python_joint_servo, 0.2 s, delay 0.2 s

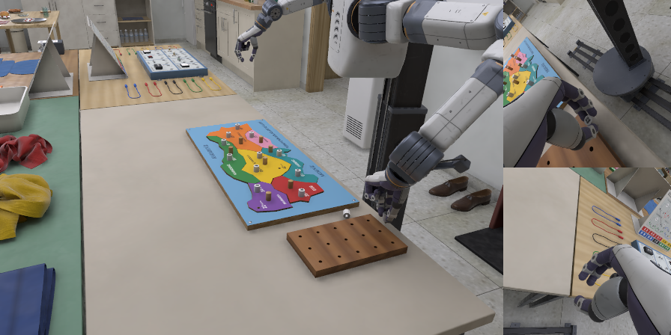R joints 68 108 -84 122 -107 39 -157, 399 -479 169, 0 0 -100, 100 0 0, 23, tips 15 28 124, 24 66 125, 6 66 125, -10 40 66, -21 40 59. L joints 82 127 -122 102 122 -72 -131, 82 528 38, -1 0 -100, -3 100 0, 9, tips 15 -35 124, 24 -59 125, 7 -60 125, -10 -40 61, -21 -39 55. Torso joints 702. Base. Camera 406 1294 549, -2 -89 -46, -100 1 1
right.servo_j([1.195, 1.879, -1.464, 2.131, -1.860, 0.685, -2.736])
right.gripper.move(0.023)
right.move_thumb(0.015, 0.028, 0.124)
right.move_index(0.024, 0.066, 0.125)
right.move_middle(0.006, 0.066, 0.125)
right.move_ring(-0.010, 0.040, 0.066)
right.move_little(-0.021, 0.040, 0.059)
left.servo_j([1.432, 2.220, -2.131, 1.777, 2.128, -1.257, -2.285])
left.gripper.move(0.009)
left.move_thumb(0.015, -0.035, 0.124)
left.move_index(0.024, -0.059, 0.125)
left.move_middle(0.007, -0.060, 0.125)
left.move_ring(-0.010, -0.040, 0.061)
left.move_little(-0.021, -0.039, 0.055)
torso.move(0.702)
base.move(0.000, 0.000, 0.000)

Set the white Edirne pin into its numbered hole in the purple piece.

right.servo_j([1.195, 1.878, -1.463, 2.132, -1.862, 0.688, -2.734])
left.servo_j([1.414, 2.210, -1.990, 1.869, 2.211, -1.171, -1.966])
left.gripper.move(0.000)
left.move_thumb(0.016, -0.043, 0.121)
left.move_index(0.023, -0.055, 0.124)
left.move_middle(0.006, -0.057, 0.124)
left.move_ring(-0.010, -0.041, 0.058)
left.move_little(-0.021, -0.040, 0.053)
